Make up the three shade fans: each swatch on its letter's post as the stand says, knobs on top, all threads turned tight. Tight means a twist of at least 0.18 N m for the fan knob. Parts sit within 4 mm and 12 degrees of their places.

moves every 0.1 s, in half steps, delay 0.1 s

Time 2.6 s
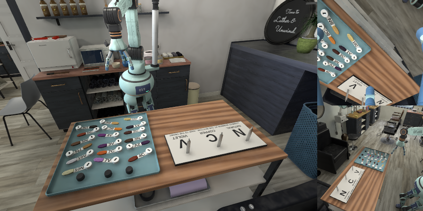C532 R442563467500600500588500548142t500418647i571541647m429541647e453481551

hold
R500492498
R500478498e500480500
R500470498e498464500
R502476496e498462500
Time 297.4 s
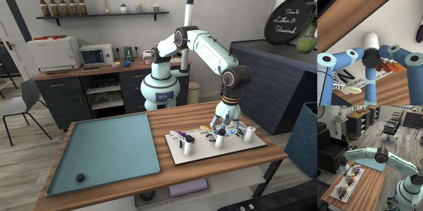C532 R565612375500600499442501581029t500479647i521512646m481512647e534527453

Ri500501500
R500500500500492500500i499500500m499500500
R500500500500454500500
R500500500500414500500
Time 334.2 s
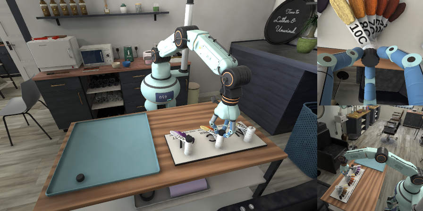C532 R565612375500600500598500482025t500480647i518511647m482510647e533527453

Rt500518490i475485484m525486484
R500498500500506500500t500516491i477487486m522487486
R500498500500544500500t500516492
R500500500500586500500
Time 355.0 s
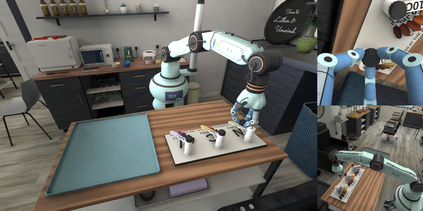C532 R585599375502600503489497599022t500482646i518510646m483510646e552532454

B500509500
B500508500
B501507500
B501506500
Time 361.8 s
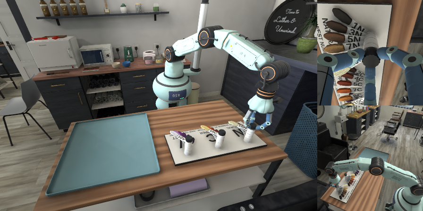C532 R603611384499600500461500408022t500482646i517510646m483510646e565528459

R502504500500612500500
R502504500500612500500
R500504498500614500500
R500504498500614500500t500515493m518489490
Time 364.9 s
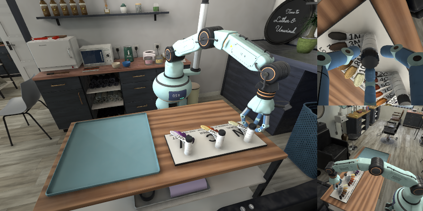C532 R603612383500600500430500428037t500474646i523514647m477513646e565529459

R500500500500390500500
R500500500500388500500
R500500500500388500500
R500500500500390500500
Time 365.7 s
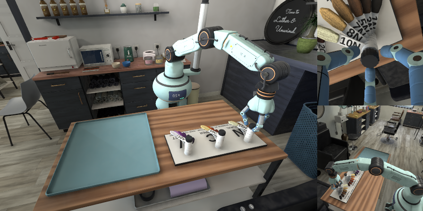C532 R603612383500600500578500437037t500474646i523514647m477513646e565529459

R500500500500388500500
R500500500500390500500
R500498500500388502500
R500500500500390502500
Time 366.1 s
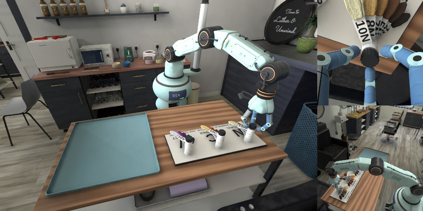C532 R603611383500600500599500517037t500474646i523514647m477513646e565529459

R500500500500388500500
R500500500500390500500
R500500500500388500500
R500500500500388500500
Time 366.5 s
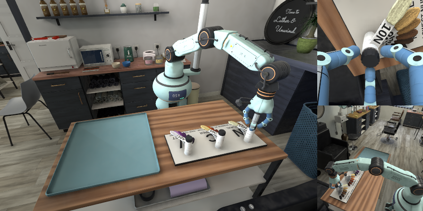C532 R603611383500600500554500584037t500474646i523514647m477513646e565529459

R500500500500386500500
R500498500500396500500
R500500502500434500500
R500500500
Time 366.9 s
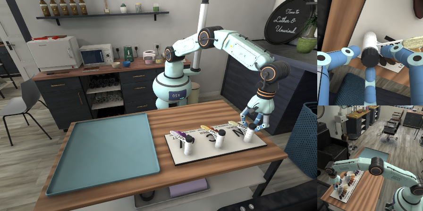C532 R603611383500600500480500598037t500474646i523514647m477513646e565529459

hold
R500500500500500500500
hold
Rt500505500i496497500m504498500
hold
Rt500505500i496497500
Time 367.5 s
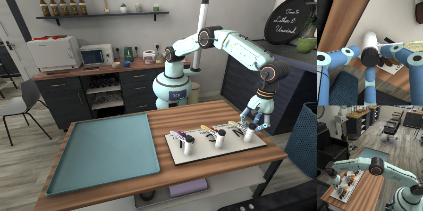C532 R603611383500600500475500597036t500474646i522513647m478513646e565529459

Rt500505500i495497500m504498500
Rt500505500i495498500m504498500
Rt500499500i499500500m504498500
Rt500503499i496498498m502498499
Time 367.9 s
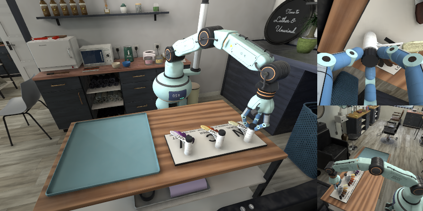C532 R603611383500600500476500597026t500480647i518511647m482511647e565529459

Rt500508497i491494495m508495496
Rt500510496i488493494m510494495
hold
R500500500500508500500
R500500500500546500500
R500500500500588500500
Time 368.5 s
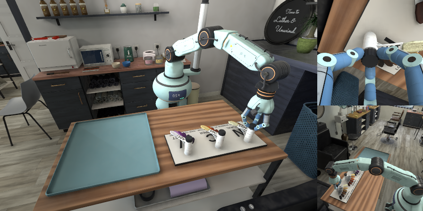C532 R603611383500600500478500597023t500481647i517510646m483510646e565529459

R500500500500606500500t500509496i488493494m510494495
R500500500500612500500t500510496i487492494m511493494
R500500502500610500500t500511495i485491493m513492493
R500500502500610500500t500512495i485491492m513491493
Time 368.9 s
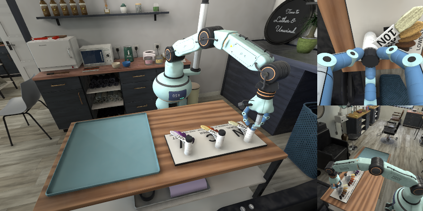C532 R603611383500600500549500587023t500481646i517510646m483510646e565529459

R498500500500612500500
R498500500500612500500
R500500500500612500500
R500500500500612500500
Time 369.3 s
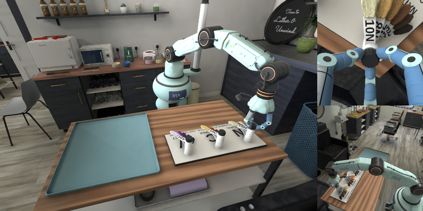C532 R603611383499600500597501523023t500481646i517509646m483510646e565529459

R500500500500612500500
R500500502500612500500
R500500502500610500500
R500500500498610500500
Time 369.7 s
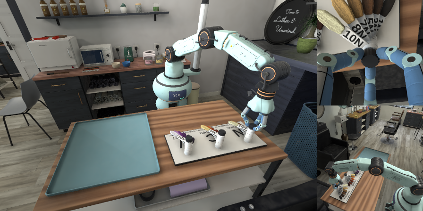C532 R603611383499600500582501443023t500481646i517510646m483510646e565529459

R500500500498612500500
R500500502500612498500
R500500500500612498500
R500500500500610500500
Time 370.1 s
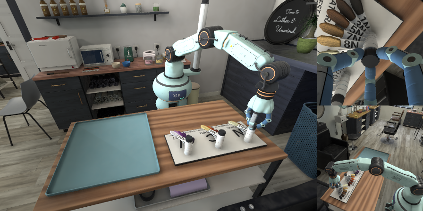C532 R603612383500600500513500401023t500481646i517510647m483510646e565529459

R500500500500610500500
R500500500500612500500
R500500500500614500500
R500500500500610500500
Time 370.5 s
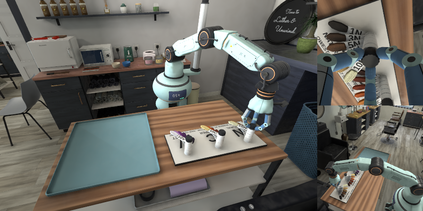C532 R603612383500600500435500424023t500481646i517509647m483510646e565529459

R500500500500610500500
R500500500500610500500
R500500500500610500500
R500500500500610502500
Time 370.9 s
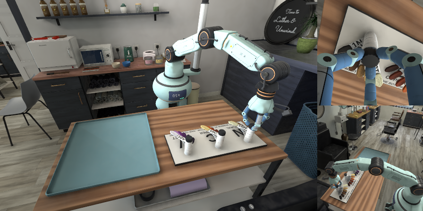C532 R603612383500600500400500497023t500481646i517509647m483510646e565529459

R500500500500612502500
R500500500500604500500
R500500500498564500500
R500500500500524500500
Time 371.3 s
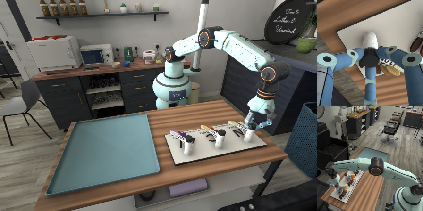C532 R603612383500600500428499570023t500481647i517509647m483510646e565529459

R500500502500504500500t500510495i487493494m511492494
Rt500508496i489495495m508493495
hold
R500500500
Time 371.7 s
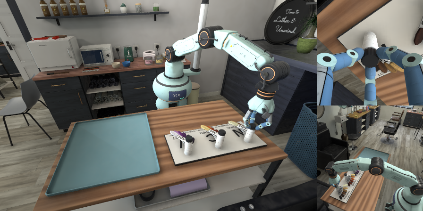C532 R603612383500600500436500577023t500481646i517509647m483510646e565529459

Rt500509496
Rt500505498i495497498m505497498
Rt500499500i500499500m501500500
Rt500498500i502501500m498501500
Rt500496500i503502500m496502500
R500500500t500496500i504502500m496502500
Ri503502500
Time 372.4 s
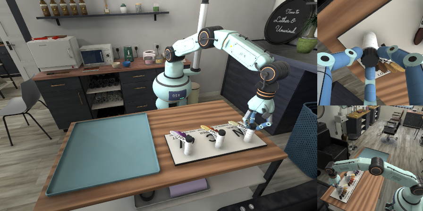C532 R603612383500600500436500577028t500478647i519511647m481511646e565529459

Rt500498500i503502500
hold
R500500500500476500500t500499500i501501500
R500500500500430500500
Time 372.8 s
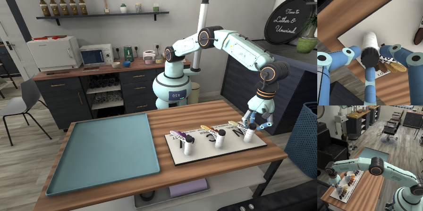C532 R603612383500600500436500577035t500475647i523513647m478512646e565529459

R500500500500400500500m499501500
R500500500500390500500
R500500500500390500500
R500500500500388500500
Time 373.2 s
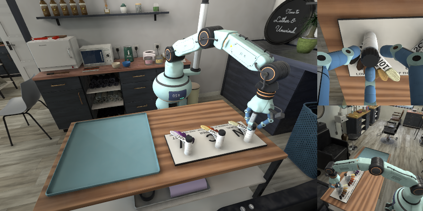C532 R603612383500600500403500523036t500474647i523513647m478513646e565529459

R500500500500388500500
R500500500500388500500
R500500500500390500500
R500500500500388500500
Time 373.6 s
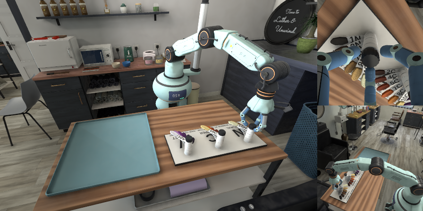C532 R603612383500600500418500443037t500474647i523513647m477513646e565528459

R500500500500388500500
R500500500500390502500
R500500500500390502500
R500500500502390500500
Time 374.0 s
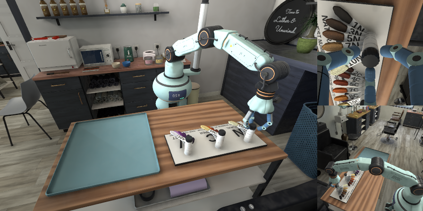C532 R603612383500600500487500401037t500474647i523513647m477513646e565528459

R500500500502388500500
R500500500500390500500
R500500500500390500500
R500500500500390500500
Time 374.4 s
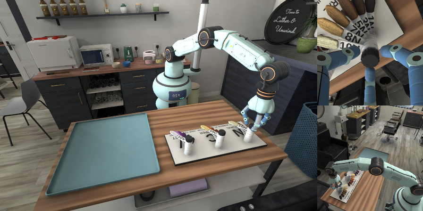C532 R603612383500600500565500424037t500474647i523513647m477513646e565529459

R500500500500390500500
R500500500500390500500
R500500500500390500500
R500500500500390502500
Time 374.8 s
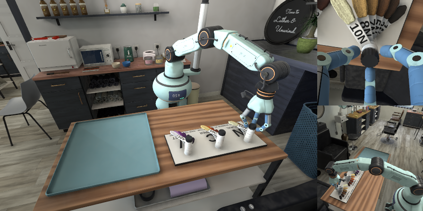C532 R603611383500600500600500497037t500474647i523513647m477513646e565529459

R500500500500388502500
R500500500500388500500
R500500500500390500500
R500500500500388500500
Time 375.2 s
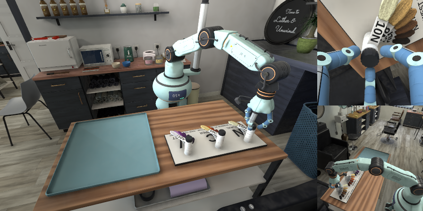C532 R603612383500600500570500572037t500474647i523513647m477513646e565529459

R500500500500388500500
R500500500500390500500
R500500500500414500500
R500500500500458500500
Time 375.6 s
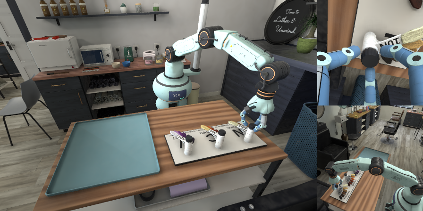C532 R603612383500600500493500600037t500474647i523513647m477513646e565529459

hold
hold
Rt500505500i495497500m504498500
hold
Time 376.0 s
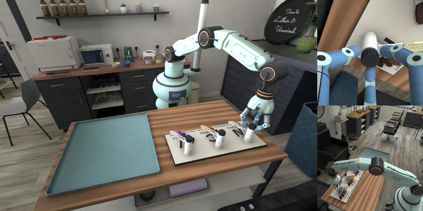C532 R603612383500600500475500597037t500474647i523513647m477513646e565529459

Rt500505500i495497500m504498500
Rt500505500i495497500m504497500
Rt500503500i495497500m504498500
Rt500500499i499500499m501499500
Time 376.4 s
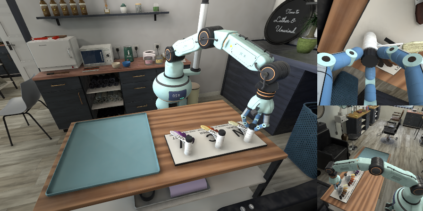C532 R603611383500600500475500597026t500479647i518510648m482511647e565529459

Rt500505497i493496496m505497497
Rt500510495i488493493m511494494
R500500500500508500500t500512496i486492493m513493494
R500500500500546500500t500509497i489493495m509495496
R500500500500588500500m509494496
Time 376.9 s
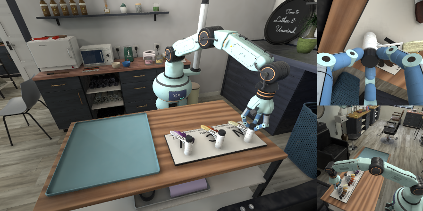C532 R603612383500600500482500598023t500481646i517510646m483511646e565529459

R500500502500608500500i488493494m509493495
R500500500500610500500t500510496i486493493m511492494
R500500500500612500500t500511495i485492492m512492493
R500500500500612500500t500512495i484491492m513491493
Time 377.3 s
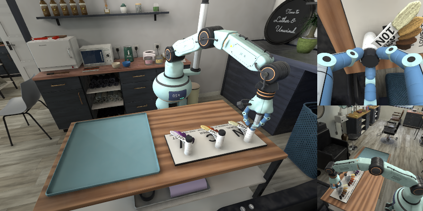C532 R603612383500600500557500582023t500481646i517509647m483510646e565529459

R500500500500612500500
R500500500500612500500
R500500500500610500500
R500500500500612500500
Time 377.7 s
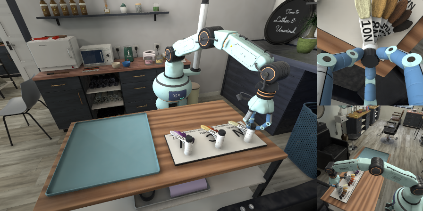C532 R603612383499600500599501513023t500481646i517509647m483510646e565529459

R500500500500612500500
R500500500500610500500
R500500500498610500500
R500500500498612500500
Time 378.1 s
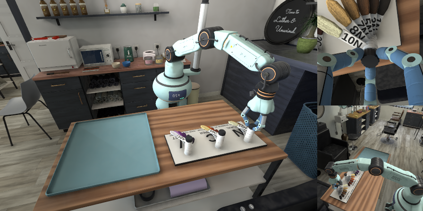C532 R603612383499600500576501435023t500481646i517509647m483510646e565529459

R498500500500612498500
R498500500500610498500
R500500500500610500500
R500500500500610500500
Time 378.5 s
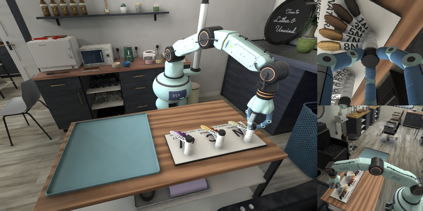C532 R603612383500600500502500400023t500481646i517509647m483510646e565529459

R500500500500610500500
R498500500500610500500
R498500500500610500500
R500500500500612500500
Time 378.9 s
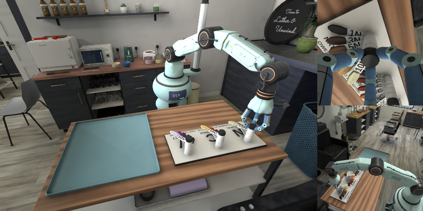C532 R603612383500600500427500431023t500481646i517509647m483510646e565529459

R500500500500610502500i483492492
R500500502500610502500
R500500502498612500500
R500500500498610500500
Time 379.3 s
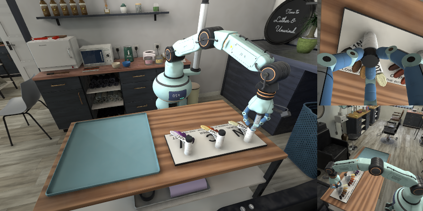C532 R603612383500600500400500507023t500481646i517509647m483510646e565529459

R500500500500612500500
R500500500500604500500
R500500502500566500500
hold
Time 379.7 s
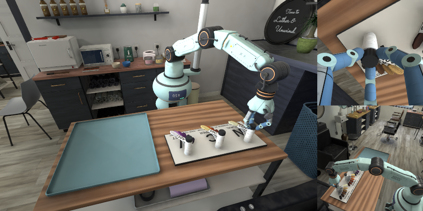C532 R603612383500600500434500575023t500481646i517509647m483510646e565529459

Rt500510495i486493493m510492494
Rt500511495i485493492m511491494
Rt500507497i490495496m507494497
Rt500503499i497498499m503498499
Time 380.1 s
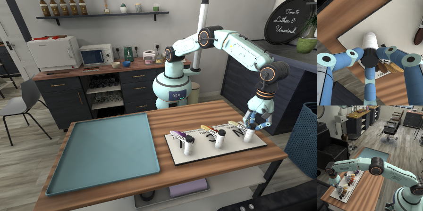C532 R603612383500600500436500577023t500480646i517509647m483510646e565529459

Rt500499500i501501500m499501500
R500500500t500497500i503502500m498502500
Rt500496500i504503500m496503500
Rt500495500i505504500m495503500
Ri503502500m497502500
Rt500498500
